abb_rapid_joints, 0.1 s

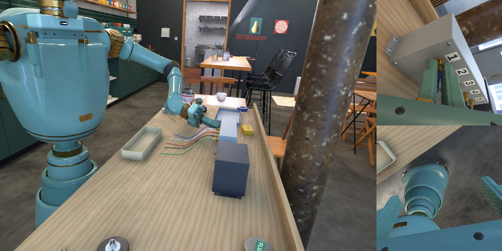R joints 125 53 -92 119 -109 124 -156, 384 -223 1162, 0 0 -100, 0 -100 0, 110. L joints 65 51 -93 103 -6 -67 -4, 610 260 921, 97 2 -24, 20 -62 75, 7. Torso joints 330. Base. Camera 947 -591 1255, -45 82 -35, 87 50 5
T_ROB_R: MoveAbsJ [125.3,53.1,-91.6,118.6,-108.6,124.2,-155.9], vmax, fine, tool0;
T_ROB_R: g_MoveTo 110.0;
T_ROB_L: MoveAbsJ [65.1,50.9,-93.2,103.5,-6.2,-67.1,-3.7], vmax, fine, tool0;
T_ROB_L: g_MoveTo 7.5;
Set_torso [329.7];
Set_base [0.0,0.0,0.0];

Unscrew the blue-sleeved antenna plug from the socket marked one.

T_ROB_R: MoveAbsJ [125.3,53.1,-91.7,118.5,-108.6,124.3,-156.0], vmax, fine, tool0;
T_ROB_L: MoveAbsJ [60.7,51.2,-89.4,102.1,-14.6,-63.6,9.3], vmax, fine, tool0;
T_ROB_L: g_MoveTo 22.5;
Set_base [0.1,-0.1,0.0];
